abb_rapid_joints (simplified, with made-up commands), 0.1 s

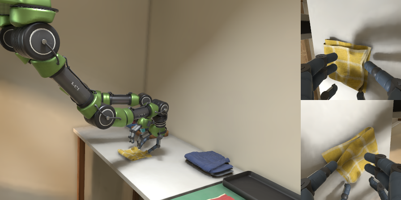R joints -10 36 59 3 -81 -149, 640 -60 851, -41 31 -86, -85 21 48, 50, tips 0 -34 146, 12 33 147, -12 33 147. L joints -16 44 46 1 -78 -161, 642 28 850, -48 -10 -87, 87 0 -49, 50, tips 0 34 146, 12 -33 147, -12 -33 147. Torso joints 623. Base. Camera -96 -1167 1376, 55 81 -20, 83 -55 6
T_ROB_R: MoveAbsJ [-10.3,36.4,58.7,3.5,-80.5,-149.5], v10, fine, tool0;
T_ROB_R: g_MoveTo 49.9;
T_ROB_R: Set_thumb [0.0,-34.1,145.7];
T_ROB_R: Set_index [11.5,33.0,146.8];
T_ROB_R: Set_middle [-11.5,32.8,146.7];
T_ROB_L: MoveAbsJ [-15.8,43.6,46.4,1.1,-77.9,-161.1], v10, fine, tool0;
T_ROB_L: g_MoveTo 49.9;
T_ROB_L: Set_thumb [0.0,34.1,145.7];
T_ROB_L: Set_index [11.5,-32.8,146.7];
T_ROB_L: Set_middle [-11.5,-32.9,146.8];
Set_torso [622.9];
Set_base [0.0,0.0,0.0];

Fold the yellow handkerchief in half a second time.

T_ROB_R: MoveAbsJ [-10.6,34.9,62.5,2.5,-79.9,-149.3], v200, fine, tool0;
T_ROB_R: g_MoveTo 50.4;
T_ROB_R: Set_thumb [0.0,-35.1,145.8];
T_ROB_R: Set_index [11.5,32.8,146.7];
T_ROB_R: Set_middle [-11.5,33.4,146.8];
T_ROB_L: MoveAbsJ [-15.9,41.0,52.1,0.5,-77.8,-161.0], v300, fine, tool0;
T_ROB_L: g_MoveTo 50.6;
T_ROB_L: Set_thumb [0.0,34.0,145.7];
T_ROB_L: Set_index [11.5,-33.3,146.7];
T_ROB_L: Set_middle [-11.5,-33.9,146.6];
Set_base [0.1,0.1,0.0];
